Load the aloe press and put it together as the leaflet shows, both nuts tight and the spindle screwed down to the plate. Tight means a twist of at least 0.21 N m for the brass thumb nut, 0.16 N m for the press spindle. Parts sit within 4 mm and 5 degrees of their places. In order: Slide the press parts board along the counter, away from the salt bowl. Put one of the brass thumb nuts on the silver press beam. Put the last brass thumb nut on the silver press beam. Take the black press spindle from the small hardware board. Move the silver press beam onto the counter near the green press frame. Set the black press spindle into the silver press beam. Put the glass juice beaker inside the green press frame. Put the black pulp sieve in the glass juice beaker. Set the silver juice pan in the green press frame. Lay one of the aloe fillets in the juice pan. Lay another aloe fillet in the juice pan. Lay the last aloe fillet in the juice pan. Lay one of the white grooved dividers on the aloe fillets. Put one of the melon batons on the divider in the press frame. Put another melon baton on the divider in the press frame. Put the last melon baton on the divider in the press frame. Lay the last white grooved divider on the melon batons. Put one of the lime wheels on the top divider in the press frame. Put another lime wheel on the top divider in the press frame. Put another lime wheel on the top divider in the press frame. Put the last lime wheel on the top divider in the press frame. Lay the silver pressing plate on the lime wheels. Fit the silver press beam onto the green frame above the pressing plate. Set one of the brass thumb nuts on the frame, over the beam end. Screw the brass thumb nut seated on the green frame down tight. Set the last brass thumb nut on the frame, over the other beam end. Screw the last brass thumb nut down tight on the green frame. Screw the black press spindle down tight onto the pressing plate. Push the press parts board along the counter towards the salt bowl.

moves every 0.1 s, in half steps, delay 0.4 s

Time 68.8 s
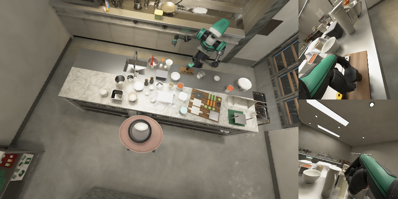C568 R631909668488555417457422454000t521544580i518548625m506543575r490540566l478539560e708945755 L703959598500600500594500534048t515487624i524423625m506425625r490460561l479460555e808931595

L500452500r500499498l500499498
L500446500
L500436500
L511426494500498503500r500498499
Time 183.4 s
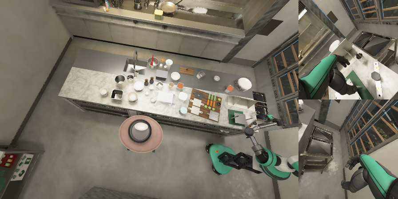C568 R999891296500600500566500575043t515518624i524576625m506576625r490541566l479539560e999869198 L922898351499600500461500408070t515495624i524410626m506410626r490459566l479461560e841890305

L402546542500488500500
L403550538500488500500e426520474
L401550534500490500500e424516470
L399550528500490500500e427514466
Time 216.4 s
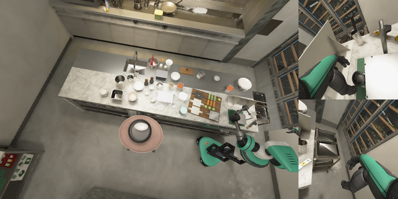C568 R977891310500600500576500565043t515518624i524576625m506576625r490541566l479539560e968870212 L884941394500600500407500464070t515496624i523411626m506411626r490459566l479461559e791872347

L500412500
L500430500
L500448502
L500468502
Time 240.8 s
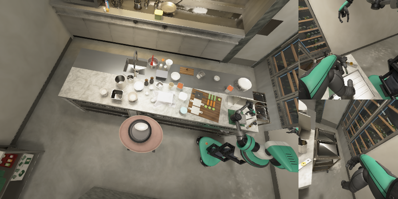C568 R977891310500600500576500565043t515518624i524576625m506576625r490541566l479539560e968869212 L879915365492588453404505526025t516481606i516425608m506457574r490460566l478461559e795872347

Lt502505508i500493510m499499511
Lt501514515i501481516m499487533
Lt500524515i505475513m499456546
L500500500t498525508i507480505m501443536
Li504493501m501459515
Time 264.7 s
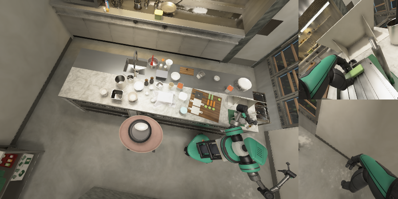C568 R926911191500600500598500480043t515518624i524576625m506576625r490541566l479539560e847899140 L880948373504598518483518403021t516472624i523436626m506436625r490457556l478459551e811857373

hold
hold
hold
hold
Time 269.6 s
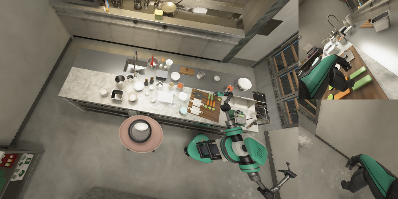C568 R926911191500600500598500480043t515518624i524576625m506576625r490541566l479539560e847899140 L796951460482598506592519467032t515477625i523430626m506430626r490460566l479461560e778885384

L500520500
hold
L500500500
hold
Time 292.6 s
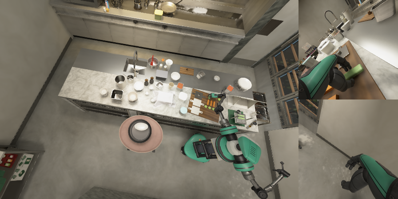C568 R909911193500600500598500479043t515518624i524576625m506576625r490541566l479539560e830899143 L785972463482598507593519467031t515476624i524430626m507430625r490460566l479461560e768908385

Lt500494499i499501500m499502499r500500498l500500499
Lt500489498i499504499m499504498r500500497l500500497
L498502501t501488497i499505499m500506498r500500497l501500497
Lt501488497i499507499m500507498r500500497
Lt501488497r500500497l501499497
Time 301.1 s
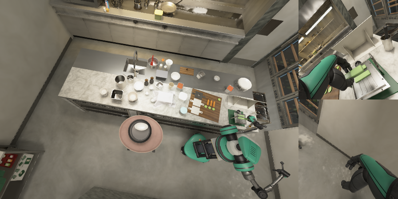C568 R910911193500600500598500479043t515518624i524576625m506576625r490541566l479539560e830899143 L877920354504598519483519403021t515472624i524436625m506436625r490458556l478458551e821943304

L500556500e463520527
L500540500e476512509
L500520500
hold
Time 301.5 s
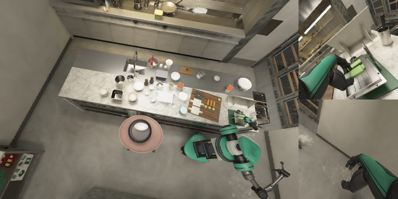C568 R910911193500600500598500479043t515518624i524576625m506576625r490541566l479539560e830899143 L877936354504598519483520403021t515472624i524436625m506436625r490458556l478458551e810952314

hold
hold
hold
L500512503497494500500e496502508
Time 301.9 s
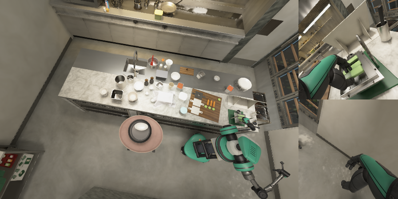C568 R909911193500600500598500479043t515518624i524576625m506576625r490541566l479539560e830899143 L877943354504598519483519403021t515472624i524436625m506436625r490458556l478458551e805955317

L500524503496490498500e493504508
L498530504
L500526503t500491498i499504499m500505499
Lt500497499i500501499m500502499
L500504500t500501500i500499500m500499500
Lt500501500i500499500
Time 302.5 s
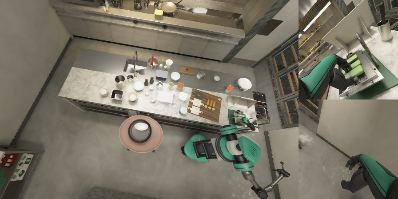C568 R909911193500600500598500479043t515518624i524576625m506576625r490541566l479539560e830899143 L877945354504598518486518403021t515472624i524436625m506436625r490458556l478458551e804955318

Lt500501500i500498500m500498500
hold
hold
hold
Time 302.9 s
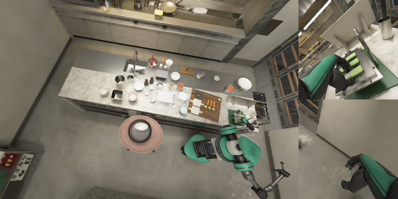C568 R909911193500600500598500479043t515518624i524576625m506576625r490541566l479539560e830899143 L877949354504598517488518402024t515474624i524435625m507435625r490458556l478458551e802956318

R504498517 L500480500
R509496537502498499500 L500456500
R516494562504496499500 L500428500i500499500m500499500r500501502l500501501e543478496
R521494578504494499500 L501408502r501503503l501503503e558468474
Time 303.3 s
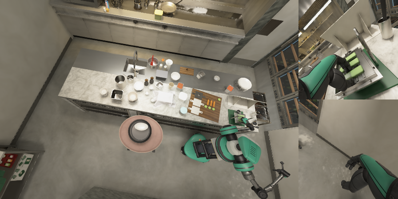C568 R910911193500600500598500479043t515518624i524576625m506576625r490541566l479539560e830899143 L877949354504598517488518402026t515475624i524434625m507433625r490458556l478458551e802956318

R524492594504494499500 L501392502r500501506l501502505e572456452
R526492602504492499500 L500388500500504500500r500501504l500501503e572448450
R525492605506492501500 L499400498500522500500r500500503l500500502
R525492605507492499500 L498416501500544500500r500500502l501501502
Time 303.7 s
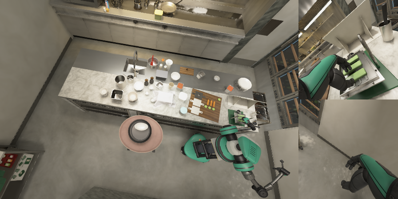C568 R911911199500600501598500481043t515518624i524576625m506576625r490541566l479539560e836901147 L877941354504598517488518402027t515475624i524433625m507433625r490458557l478459551e807954318

R525490605506494498500 L495432504503556500500r500500502l501500502
R524490606506494498500 L497442503502556499500r500500502
R525490605506492498500 L498456501500546500500r500500502l500500502
R527492604506492498500e534488575 L500470500500532500500r500500502
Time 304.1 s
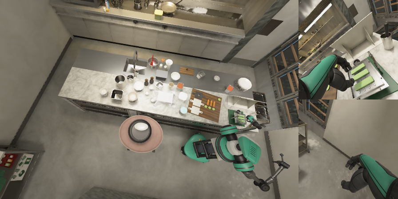C568 R916909219500600505599501486043t515518624i524576625m506576625r490541566l479539560e849905160 L877920354505599516482517403027t515475624i524433625m507432625r490460562l478461556e820944310

R527492604506494498500e530484576 L500484500500516500500l500500501
R525492605507494499500e526482577
R525492605507492499500
R527490604507492497500 L500502500500500500500
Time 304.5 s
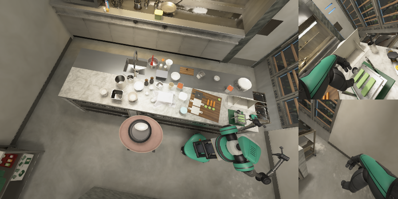C568 R921908240500600509600501491043t515518624i524576625m506576625r490541566l479539560e859905176 L876908355511598514449518416027t515475624i524432625m507432625r490460565l479461558e825940313

R527490604507494497500 L500500500
R527492601507494497500
R524492594506494498500
R521494581506494498500
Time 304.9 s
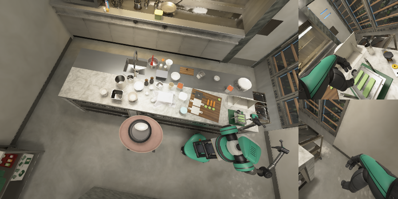C568 R927906262499599513600502496043t515518624i524576625m506576625r490541566l479539560e865901193 L877906354512598514443518420027t515475624i524432625m507432625r490460566l479461559e825939313

R516494562
R511496542503498497500
R506498521
hold
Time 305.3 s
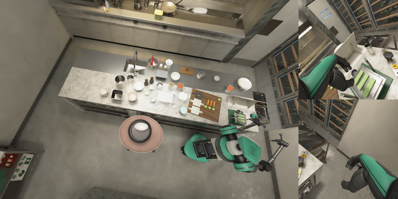C568 R932905282499599516600501500043t515518624i524576625m506576625r490541566l479539560e866896210 L877906354512598514443518420027t515475624i524432625m507432625r490460566l479461559e825939313

hold
hold
hold
L502498499
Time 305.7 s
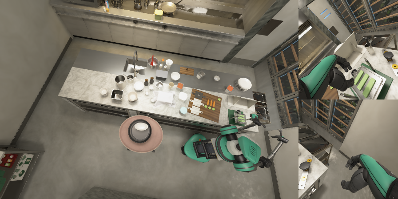C568 R934904292499598518600500502043t515518624i524576625m506576625r490541566l479539560e866893218 L877906355512598514443518420027t515475624i524432625m507432625r490460566l479461559e825939313

L513492494502506499500
L534482485507516497500
L557468472513526497500e515484516
L579458457517536496500e521476532
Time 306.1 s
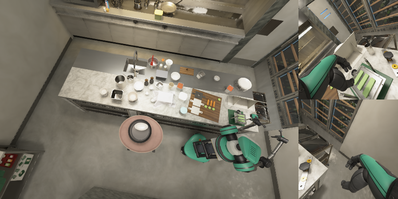C568 R934904292500598518600500502043t515518624i524576625m506576625r490541566l479539560e866893218 L877906354512598514443518420027t515475624i524432625m507432625r490460566l479461559e825939313

L596452444522546495500e525468541
L607452429523552497500e525462544
L613458420524556501500e527452550
L610470414522558505500e527444556
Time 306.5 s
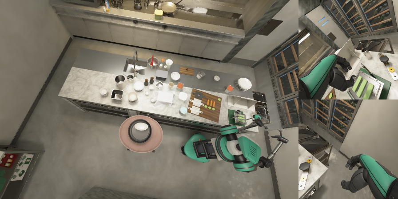C568 R934904292500598518600500502043t515518624i524576625m506576625r490541566l479539560e866893218 L885902351515597518433523429027t515475624i524432625m507432625r490460566l479461559e827937314

L605488416520558509500e525440560
L595506429514554514500e519436562
L581522451508546519500e514430563
L567532477500538523500e507428563
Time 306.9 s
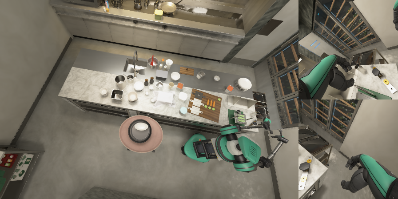C568 R934904292500598518600500502043t515518624i524576625m506576625r490541566l479539560e866893218 L907893337522594527413532461028t515475624i524432625m507432625r490460566l479461559e833929323

L552538504493528523500e500430561
L539536530485518523500e495432561
L529528549481508521500e491434553
L519522562477500516500e487440551
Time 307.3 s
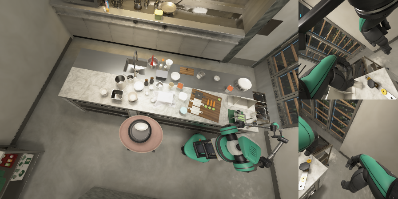C568 R934904292500598518600500502043t515518624i524576625m506576625r490541566l479539560e866893218 L925895324520594529403522496028t515475624i524432625m507432625r490460566l479461559e837916334

L511510568476496512500e485446545
L505504567476492509500e484454538
L502498560479490506500e488462527
L500496548483492504500e488476520
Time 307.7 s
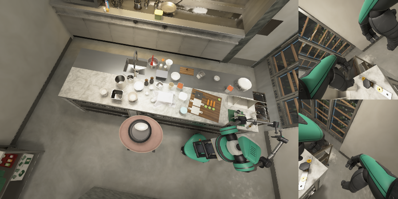C568 R934904292500598518600500502043t515518624i524576625m506576625r490541566l479539560e866894218 L932901330507598519400506505028t515475624i524432625m507432625r490460566l479461559e837901345

L499496531488494502500e491482515
L500498516
L499496506499498498500
hold
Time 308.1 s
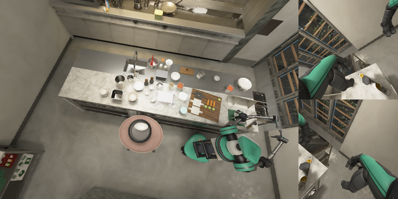C568 R934904292500598518600500502043t515518624i524576625m506576625r490541566l479539560e866893218 L933902342500600504400500499028t515475624i524432625m507432625r490460566l479461559e834892353

hold
hold
hold
L500498497
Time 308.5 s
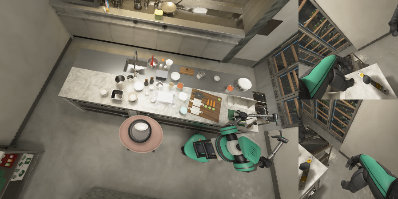C568 R934904292500598518600500502043t515518624i524576625m506576625r490541566l479539560e866893218 L933902345500600500400500497028t515475624i524432625m507432625r490460566l479461559e833889355

hold
hold
L499500498
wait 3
Lt500504501i499493502m499505497
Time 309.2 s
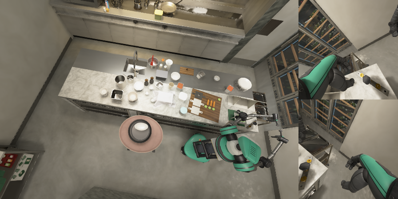C568 R934904292500598518600500502043t515518624i524576625m506576625r490541566l479539560e866893218 L933902344500600500400500497028t515475624i524432625m507432625r490460566l479461559e833890355

Lt500516502i497480503m498517484
Lt500528501i497474501m499523467
Lt500530498i494472497m501517457
Lt500521496i494481496m501507471
Lt500511497m501500485
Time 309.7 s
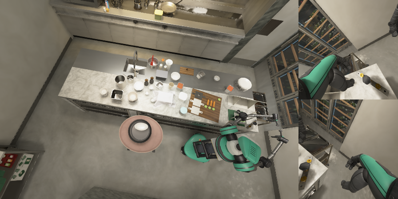C568 R934904292500598518600500502043t515518624i524576625m506576625r490541566l479539560e866893218 L933902344500600500400500497029t515476625i524431626m506433625r490460566l479461559e833890355

hold
Lm500499497
Ri500500501
Rt500496501i499505502m500494498 Lm500500499
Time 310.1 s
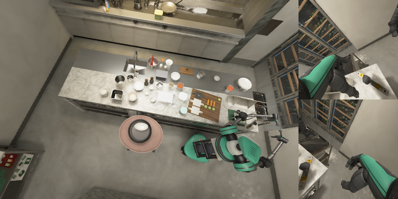C568 R934904292500598518600500502043t515518624i524576625m506576625r490541566l479539560e866893218 L933902344500600500400500497068t515509624i517396624m506457578r490460566l479461559e833890355

Rt499487502i496515502m499482487
Rt500477500i495521500m499471468
Rt500476498i494523497m500476460
Rt501483497i495515497m501488467
Rt500492498m501497485
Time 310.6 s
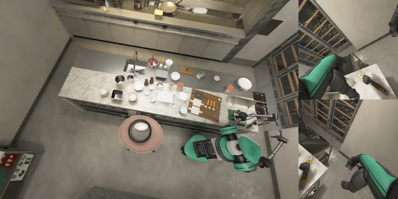C568 R934904292500598518600500502045t515515625i523579627m506571624r490541566l479539560e866893218 L933902344500600500400500497073t515513623i516394624m506456574r490460566l479461559e833890355

Rm500499494
Rm500500496
B500500501
B498501508
